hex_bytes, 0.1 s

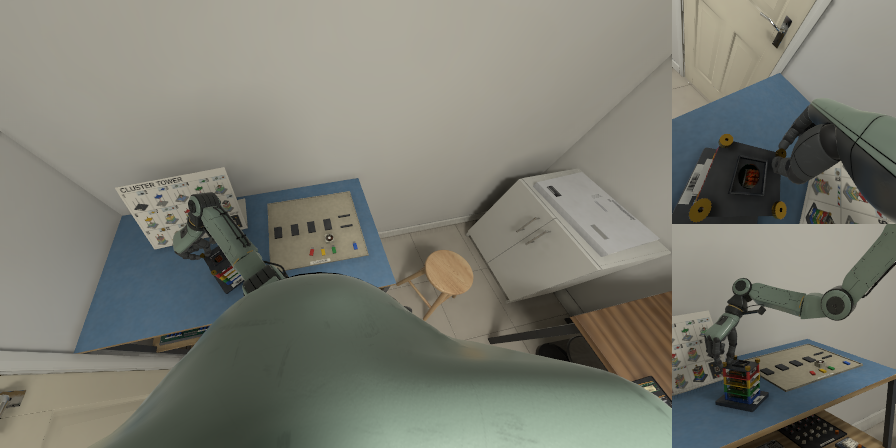R -510 784 352, 0 100 1, -92 0 -39, 4, tips 20 40 148, 21 74 149, 8 52 86, -13 49 77. Base. Camera 941, 0 85 53, 100 0 0

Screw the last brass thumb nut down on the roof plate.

8008007FB800801771FFF7FA80C7FF7FC7ED7FD800800800800800800800800800
